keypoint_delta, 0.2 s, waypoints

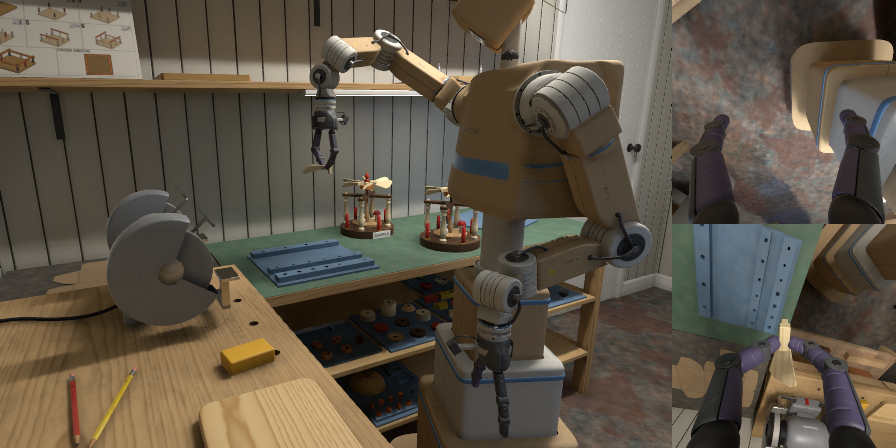R -33 143 1277, -2 100 -3, 65 -1 -76, 6, tips 0 -11 145, 0 11 146. L 292 559 771, 0 100 0, -4 0 100, 126, tips 0 75 146, 0 -74 147. Base. Camera 1263, 0 24 97, 100 1 0

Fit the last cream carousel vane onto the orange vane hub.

R501500500503499495495499504t500519490i500471484 L500500500 B454472480
